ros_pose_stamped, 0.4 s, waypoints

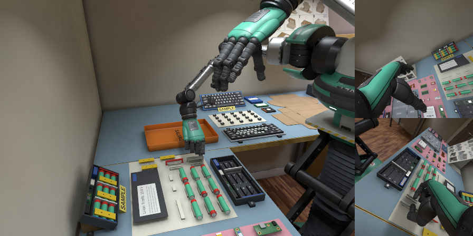R 446 -293 44, -7 -9 -99, 22 97 -11, 7, tips 17 29 106, 19 59 107, 7 43 73, -10 41 65, -21 39 59. L 518 -10 409, 0 0 -100, -100 0 0, 96, tips 15 12 123, 21 -106 124, 4 -106 125, -13 -107 122, -28 -104 102. Base. Camera 833 347 531, -39 -82 -41, -90 44 -3
right_pose: {position: {x: 0.4461, y: -0.2930, z: 0.0441}, orientation: {x: -0.112, y: -0.992, z: 0.050, w: 0.032}}
right_gripper: {position: 0.0073}
right_thumb: {thumb_x: 0.0173, thumb_y: 0.0288, thumb_z: 0.1058}
right_index: {index_x: 0.0186, index_y: 0.0591, index_z: 0.1068}
right_middle: {middle_x: 0.0065, middle_y: 0.0431, middle_z: 0.0729}
right_ring: {ring_x: -0.0099, ring_y: 0.0406, ring_z: 0.0650}
right_little: {little_x: -0.0210, little_y: 0.0392, little_z: 0.0586}
left_pose: {position: {x: 0.5185, y: -0.0097, z: 0.4085}, orientation: {x: 0.707, y: -0.707, z: 0.000, w: 0.000}}
left_gripper: {position: 0.0960}
left_thumb: {thumb_x: 0.0150, thumb_y: 0.0120, thumb_z: 0.1231}
left_index: {index_x: 0.0211, index_y: -0.1057, index_z: 0.1242}
left_middle: {middle_x: 0.0040, middle_y: -0.1062, middle_z: 0.1253}
left_ring: {ring_x: -0.0126, ring_y: -0.1069, ring_z: 0.1215}
left_little: {little_x: -0.0281, little_y: -0.1044, little_z: 0.1022}
base: {forward: 0.0000, left: 0.0000, turn_left: 0.000}

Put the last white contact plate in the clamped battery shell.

right_pose: {position: {x: 0.4508, y: -0.3006, z: 0.0267}, orientation: {x: -0.161, y: -0.985, z: 0.055, w: 0.011}}
right_gripper: {position: 0.0018}
right_thumb: {thumb_x: 0.0174, thumb_y: 0.0346, thumb_z: 0.1049}
right_index: {index_x: 0.0183, index_y: 0.0562, index_z: 0.1058}
right_middle: {middle_x: 0.0065, middle_y: 0.0431, middle_z: 0.0716}
right_ring: {ring_x: -0.0099, ring_y: 0.0402, ring_z: 0.0634}
right_little: {little_x: -0.0209, little_y: 0.0388, little_z: 0.0576}
left_pose: {position: {x: 0.5188, y: -0.0094, z: 0.4082}, orientation: {x: 0.707, y: -0.707, z: 0.000, w: 0.000}}
base: {forward: 0.0001, left: -0.0001, turn_left: 0.000}
